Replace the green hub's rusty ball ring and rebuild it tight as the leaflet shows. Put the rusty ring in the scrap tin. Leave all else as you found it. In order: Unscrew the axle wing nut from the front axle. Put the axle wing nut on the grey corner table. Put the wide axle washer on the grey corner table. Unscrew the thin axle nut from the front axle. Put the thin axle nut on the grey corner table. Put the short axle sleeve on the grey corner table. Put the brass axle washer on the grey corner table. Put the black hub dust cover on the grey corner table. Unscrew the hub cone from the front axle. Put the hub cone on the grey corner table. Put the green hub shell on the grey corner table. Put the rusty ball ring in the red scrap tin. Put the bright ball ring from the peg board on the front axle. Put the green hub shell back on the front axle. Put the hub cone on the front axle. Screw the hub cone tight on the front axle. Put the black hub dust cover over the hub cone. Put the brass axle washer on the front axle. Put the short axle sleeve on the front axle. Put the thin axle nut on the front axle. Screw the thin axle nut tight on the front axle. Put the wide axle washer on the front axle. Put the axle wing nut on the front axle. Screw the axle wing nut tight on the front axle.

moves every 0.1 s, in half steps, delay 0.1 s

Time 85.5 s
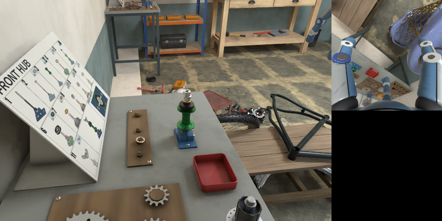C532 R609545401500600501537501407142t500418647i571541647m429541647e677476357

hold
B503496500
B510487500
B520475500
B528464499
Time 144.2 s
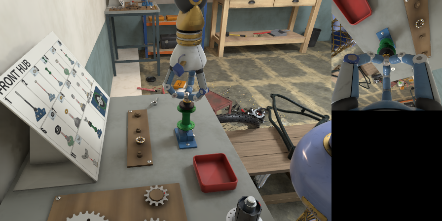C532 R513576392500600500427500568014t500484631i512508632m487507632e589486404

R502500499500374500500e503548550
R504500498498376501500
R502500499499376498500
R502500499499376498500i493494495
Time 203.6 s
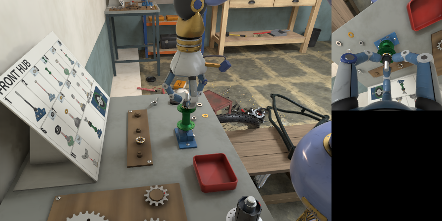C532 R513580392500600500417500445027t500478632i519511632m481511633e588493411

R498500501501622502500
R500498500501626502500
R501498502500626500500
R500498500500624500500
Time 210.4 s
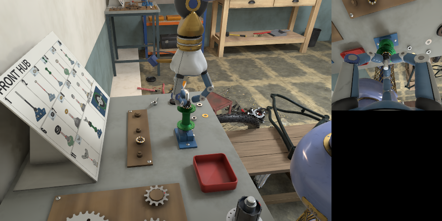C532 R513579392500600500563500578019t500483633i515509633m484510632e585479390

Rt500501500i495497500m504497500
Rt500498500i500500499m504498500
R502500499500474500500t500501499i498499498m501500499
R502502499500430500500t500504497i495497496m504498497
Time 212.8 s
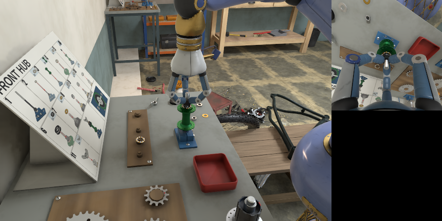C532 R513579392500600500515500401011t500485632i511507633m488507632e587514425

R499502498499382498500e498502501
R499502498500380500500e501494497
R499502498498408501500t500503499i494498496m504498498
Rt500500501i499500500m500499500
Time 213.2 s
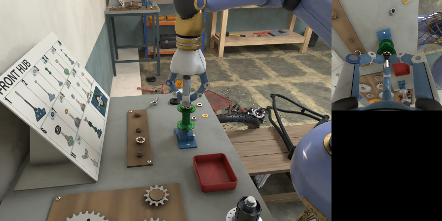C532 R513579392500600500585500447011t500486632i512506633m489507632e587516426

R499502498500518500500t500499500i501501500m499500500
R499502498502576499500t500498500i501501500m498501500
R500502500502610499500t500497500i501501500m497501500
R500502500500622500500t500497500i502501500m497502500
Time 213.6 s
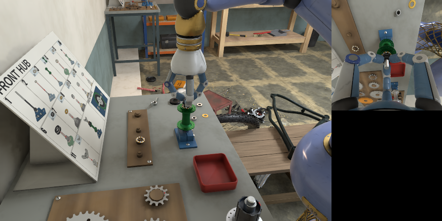C532 R513579392500600500582500443014t500484632i514507633m488507632e587514425

R502500499500624500500t500493500i506504499m494503500e507460480
R500500500500626500500t500493500i506504499
R500504500500624500500t500496500i504503499
R500510500500624500500t500500501i501501500
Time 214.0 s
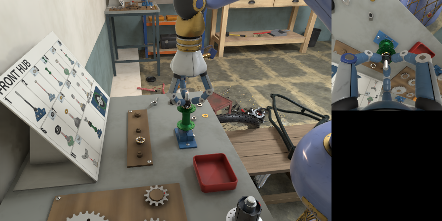C532 R513579392500600500508500400026t500478632i518510632m483510632e588505420

R501512502502624499500t500502500
R501506502502622499500e498462468
R501500502500596500500t500501500
R500498500500548500500
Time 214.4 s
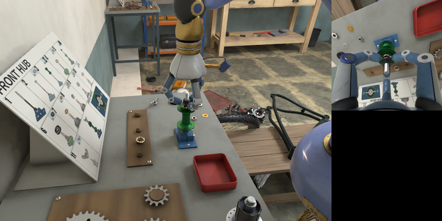C532 R513582392500600500427501431028t500478632i519511632m481511632e588496414

hold
hold
hold
R500498500501508502500
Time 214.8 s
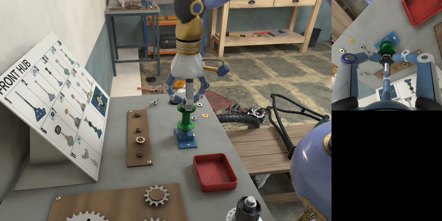C532 R513581392501600500414501448028t500478633i519511632m481511632e588495412

R500498500501516502500t500503500i498499500m502499500
R500498500500512500500t500505500i496498500m504498500
Ri496498500
Rt500504500i496497500m504498500
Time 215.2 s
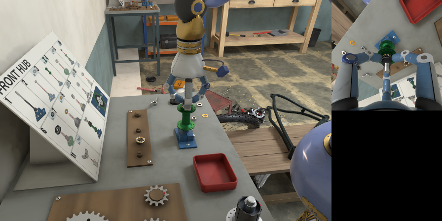C532 R513581392500600500411500455024t500481633i518510632m483510632e588494411

Rt500504500i496497500m501499500
Rt500499500i496497500m499500500
Rt500502498i497498498m504498498
Ri496498497m506497497
R500502500500494500500t500504498i496498497
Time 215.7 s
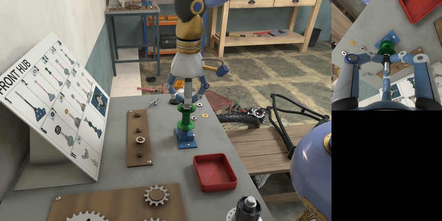C532 R513581392500600500411500455018t500483633i514508633m484509632e588494411

R500500500500460500500
R500500500500422500500
R500500500498402501500i496497497
R500500500498396501500
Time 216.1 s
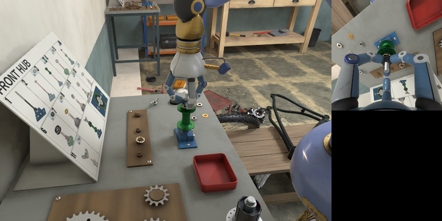C532 R513581392500600500426500432018t500483633i514508633m485509632e588496414

R499498498500396500500
R499498498500398500500
R499498498500396500500t500504497i494496496m506496496
R499498498500396500500e495542526
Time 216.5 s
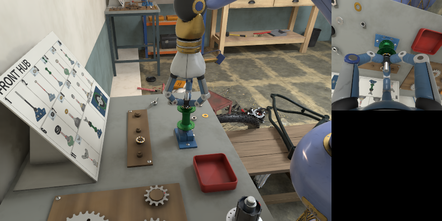C532 R513580392500600500491500400017t500483633i514508633m485509632e588504419

R499496498500396500500t500506496i493496495m507495495
R499496498500404500500
R499498498500438500500t500507496i491496494m509495494
hold
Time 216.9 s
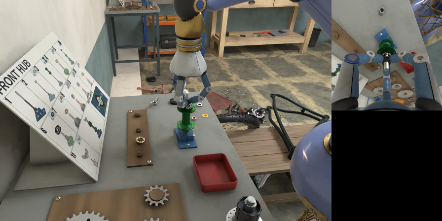C532 R513580392500600500560500420017t500483633i514508632m485508632e587511424

R499500498500496500500t500508495i490495493m510494493
hold
Rt500509494i488494492m511493492
R499496498
R499480498t500510494i487493491m513492491
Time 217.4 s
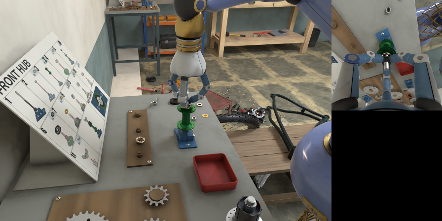C532 R513580392500600500568500427017t500483633i514508632m485508632e587512424

R499462498m512492491
R499446498t500509494i488494491m511493492
R500442504i489495492
R500450530500496500500t500508495m510493493e510494498
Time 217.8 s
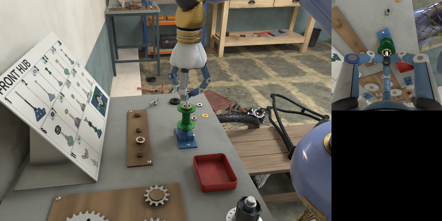C532 R513573392500600500568500427017t500483633i514507633m485508632e588509423

R501464565500488500500t500507495i491496494m508494494
R501488597499482498500m509494494
R501510614500476500500t500508495i491495494m510494493
R503542613502474499500m510495493
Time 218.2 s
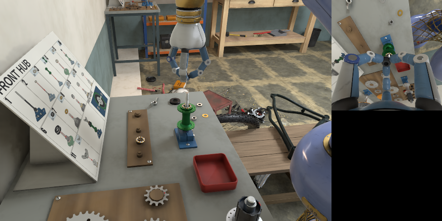C532 R513566403500600500573500432017t500483633i514508632m485508633e591510424

R503568598502472499500e515538522
R503596566502472499500t500507496i492494494e509536518
R503614533503474501500e507538517
R500624511501478502500e498532512
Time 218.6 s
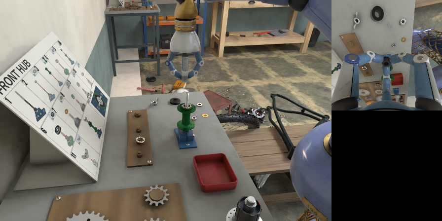C532 R514579423501600499585499448017t500483633i514508632m485508633e594518429

R501620502501482502500e492520506
R502600499e489508500
R502578499e490512502
R501552497501500502500e492508501
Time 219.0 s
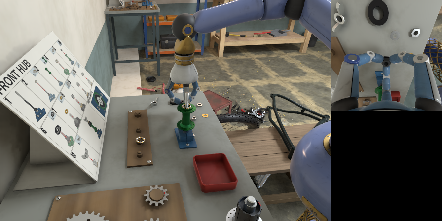C532 R514603425501600500591499459017t500483633i514508632m485508633e592523430

R501530497t500506497i494496496m507496495e496502500
R502512499t500502499i498499499m503499499e499496498
Rt500499500i501500500m499500500
R500504500t500498500i501501500m499501500
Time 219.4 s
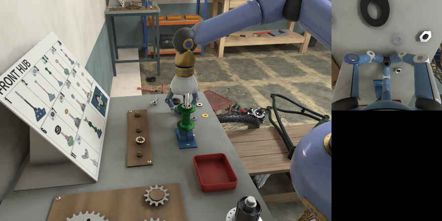C532 R514610425500600500591500459017t500483633i514508633m485508633e591524430

Rt500497500i502501500m498501500
Rt500497501i503502500m497502501
Rt500495500i506503500m494503501
hold
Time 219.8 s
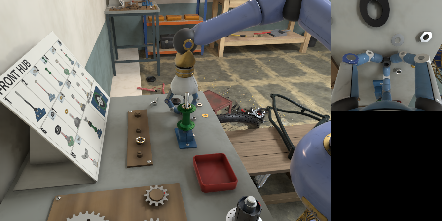C532 R514610425500600500591500459022t500480633i515509632m483509632e591524430

Rm498502500
hold
hold
hold
R500482500
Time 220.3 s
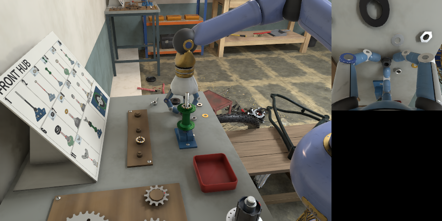C532 R514610425500600500591500459031t500477633i520512633m479512633e591524430

R500464500
R500444500
R501436502
R500454500
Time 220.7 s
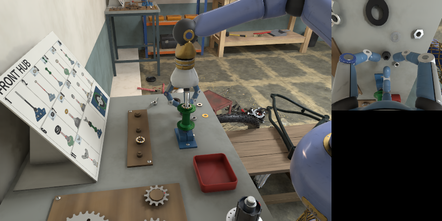C532 R513602425499600500591501459031t500476633i521512633m479512633e592521429

R500482500
hold
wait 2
Rt500493506i506504506m494503506
Rt500476514i521513514m479512514
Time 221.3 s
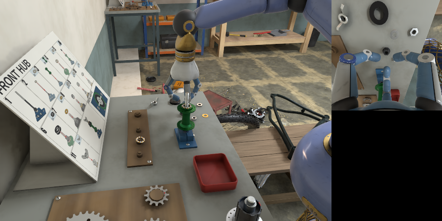C532 R514598425500600500591500459031t500476633i521512633m479512633e593518428

Rt500456515i536521515m464521515
Rt500453508i542524508m458524508
Rt500467500m470518500
Rt500483497i517510497m483510497
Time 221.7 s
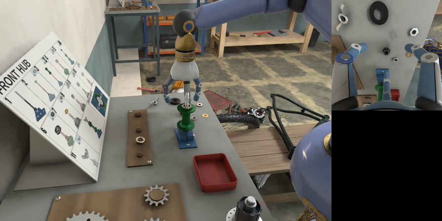C532 R514598425500600500591500459110t500435649i554531649m446531650e593518428

hold
Ri503502499
Rt500499500
hold
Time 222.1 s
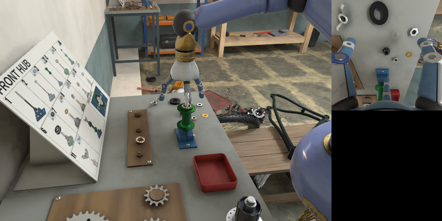C532 R514598425500600500591500459142t500419646i570541647m430541647e593518428

R500494500t500505500i497498500m502499500
R500466500t500512500i492495500m507496500
R500434500t500512500i490494500m510494500
R500400500t500510500i490494500m509494500
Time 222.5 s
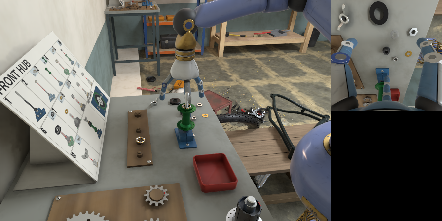C532 R514595425500600500591500459139t500424647i567539647m432539647e593517428

R500384494t500506500i490494500m509495500
R498382468t500505500i490494500m509495500
R496396437t500504500i490494500m509495500
R497426404t500505500i490495500m509495500
